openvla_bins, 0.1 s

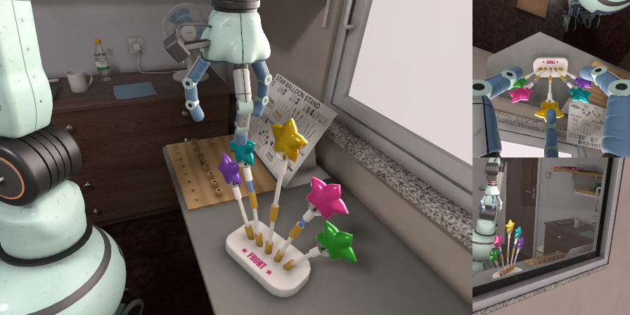R -6 -60 449, -3 83 56, -22 -55 80, 92, tips 0 -54 147, 47 27 147, -46 27 147. Base. Camera 652, 3 -83 -56

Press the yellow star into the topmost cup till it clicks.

128 128 128 128 128 128 165 128 128 128 128 128 128 128 128 128 128 128 128
